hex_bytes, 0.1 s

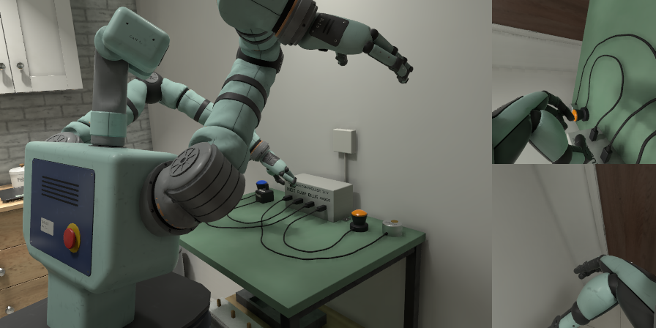R 176 -10 541, 58 51 63, 63 21 -75, 81, tips 13 -10 103, 18 89 104, 3 90 105. L 105 303 1035, 47 82 33, -57 0 82, 15, tips 14 -20 91, 14 -59 92, 5 -37 62. Base. Camera 424, -1 22 98, 100 6 0

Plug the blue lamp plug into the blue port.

8008008008008008000008008008008008008008008008008208007CC800800800D00800800800800800800800800800800800800
